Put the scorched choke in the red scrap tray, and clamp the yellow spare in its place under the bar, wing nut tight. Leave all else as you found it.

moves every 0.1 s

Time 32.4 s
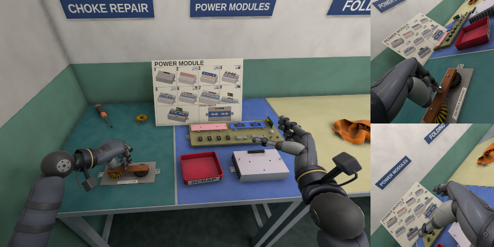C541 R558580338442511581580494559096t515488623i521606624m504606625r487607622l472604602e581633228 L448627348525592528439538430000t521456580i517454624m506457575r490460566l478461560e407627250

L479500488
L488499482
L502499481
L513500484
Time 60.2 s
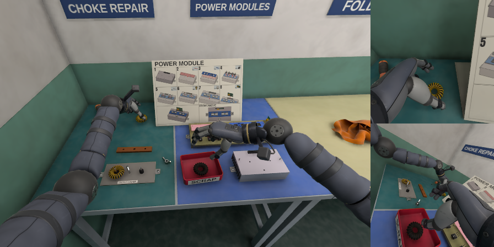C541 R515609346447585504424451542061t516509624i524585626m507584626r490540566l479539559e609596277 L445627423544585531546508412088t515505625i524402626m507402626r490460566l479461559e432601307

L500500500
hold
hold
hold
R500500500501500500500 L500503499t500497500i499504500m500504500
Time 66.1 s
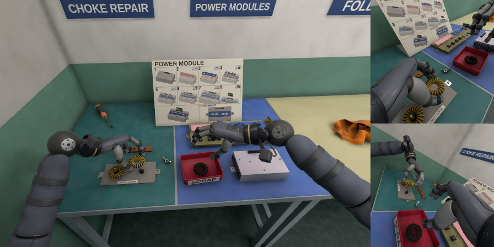C541 R515608346445584505425448541061t516509624i524585626m507584626r490540566l479539559e609597276 L458622346552584486461509409047t516492625i524432625m506427625r490457556l478458551e408624264

hold
L500500500
hold
L500500500
L501502501500500501500
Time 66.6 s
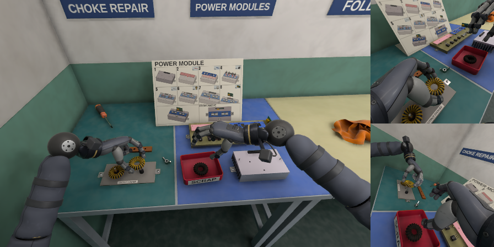C541 R515608346445584505425448541061t516509624i524585626m507584626r490540566l479539559e609597276 L458623345552584486460509409047t516492625i524432625m506427625r490457556l478458551e408625263

L503505502
L504509502
L504513502
L502514501
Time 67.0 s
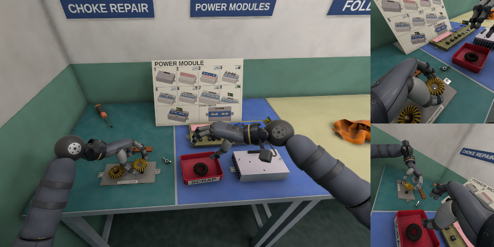C541 R515608346445584505425448541061t516509624i524585626m507584626r490540566l479539559e609597276 L460627346552584485460509409047t516492625i524432625m506427625r490457556l478458551e409625263

L501513500
L500512500
L500511500
L500509500
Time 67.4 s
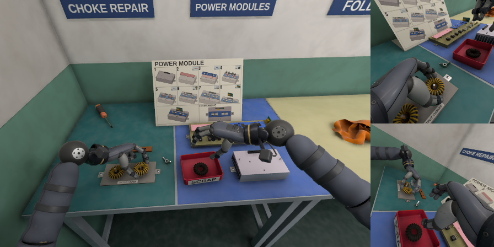C541 R515608346446584505425448541061t516509624i524585626m507584626r490540566l479539559e609597276 L460633346552584485460509409047t516492625i524432625m506427625r490457556l478458551e410626260

L500508500
L500506500
L500504500
hold
hold
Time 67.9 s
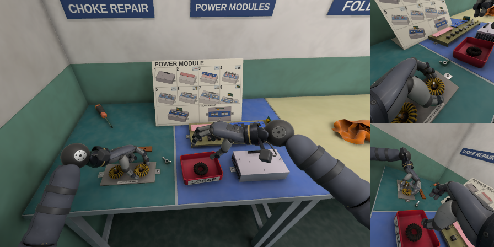C541 R515608346445584505425448541061t516509624i524585626m507584626r490540566l479539559e609597276 L460635347552584486460509409047t517492625i524432625m506428625r490457556l478458551e411627260

L500502500t500488499i499504499m500506498
Lt501500500i499500500m500501500
Lt500501500i500498500m500499500
L500500499t500502500i500497500m500497500
L500497499t500503500i500496500m500496500
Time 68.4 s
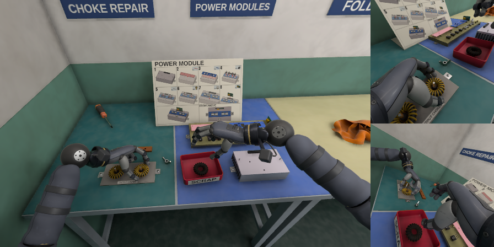C541 R515608346445584505425448541061t516509624i524585626m507584626r490540566l479539559e609597276 L460635346552584486460509409053t517495625i524429625m506425625r490457556l478458551e411627259

L500492500t499506500i500487500m500488500r500501502l500501501
L500483500t499512499i500477500m500481500r500500504l501502505
L500477500t499508500r500502506l500501503
L500474501t499502500r500501503l501501505
